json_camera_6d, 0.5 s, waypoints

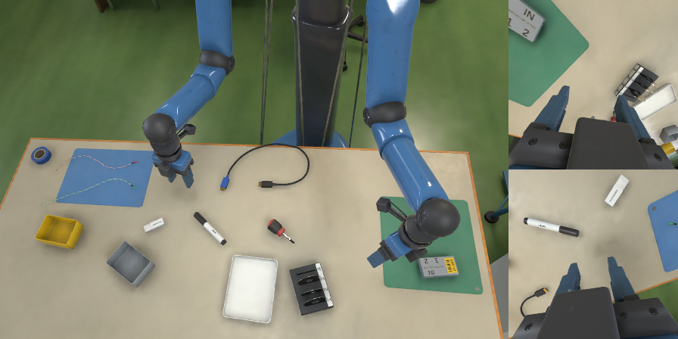R -209 28 1115, 7 56 83, -93 -27 26, 46. L 320 202 950, -16 49 86, -85 38 -37, 74. Base. Camera 1100, -10 -49 -87
{"right": {"position": [-0.209, 0.028, 1.115], "rotation": [-0.373, 0.783, -0.499, -0.925, -0.273, 0.264], "gripper": 0.046}, "left": {"position": [0.320, 0.202, 0.950], "rotation": [0.505, 0.786, -0.356, -0.849, 0.378, -0.371], "gripper": 0.074}, "base": [0.000, 0.000, 0.000]}

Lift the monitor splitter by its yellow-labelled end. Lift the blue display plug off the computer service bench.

{"right": {"position": [-0.135, 0.001, 1.168], "rotation": [-0.370, 0.784, -0.499, -0.926, -0.268, 0.266], "gripper": 0.046}, "left": {"position": [0.444, 0.207, 0.979], "rotation": [0.878, 0.475, 0.061, -0.363, 0.744, -0.561], "gripper": 0.074}, "base": [0.000, 0.000, 0.000]}
